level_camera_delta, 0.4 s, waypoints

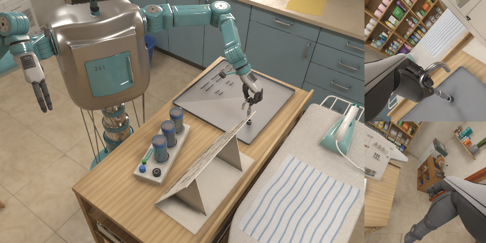R -430 699 792, 0 100 0, 43 0 -90, 96, tips 15 -12 123, 21 106 124, 4 106 125. L 289 987 1078, 5 100 5, -78 1 62, 1, tips 15 -37 124, 24 -54 125, 6 -53 125. Base. Camera 1142, 0 72 70, 100 0 0

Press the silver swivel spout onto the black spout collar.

R500500500500500500500 L426475446500502500499t501486495i498507497m500506497 B500500500
